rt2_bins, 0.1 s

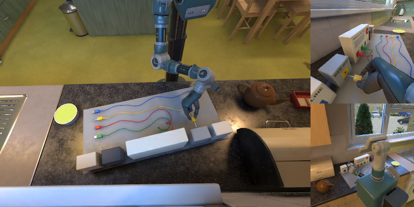R 619 -151 67, 63 5 -77, 6 -100 -1, 5, tips 15 32 124, 16 58 126, 6 45 63, -10 42 56, -22 42 51. Base. Camera 849 -387 769, -45 9 -89, 23 97 -3

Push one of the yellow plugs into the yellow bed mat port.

0 129 128 127 128 128 125 255 128 128 128 128 128 128 128 128 128 128 128 128 128 128 128 128 128 128
